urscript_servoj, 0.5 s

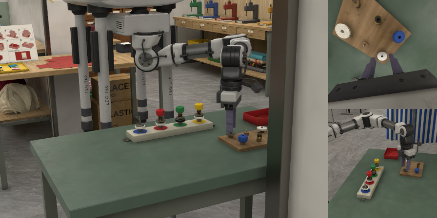R joints -48 98 88 93 82 91 -88, 783 9 52, 1 0 -100, 68 -74 1, 39. Torso joints 576. Base. Camera 1895 -846 500, -84 46 -27, 49 87 -3
servoj([-0.8380, 1.7159, 1.5323, 1.6256, 1.4278, 1.5956, -1.5361])
rq_move(165)
set_torso([0.576])
set_base([0.000, 0.000, 0.0000])

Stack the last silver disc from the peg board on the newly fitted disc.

servoj([-0.8405, 1.6926, 1.5590, 1.6384, 1.4523, 1.5690, -1.5425])
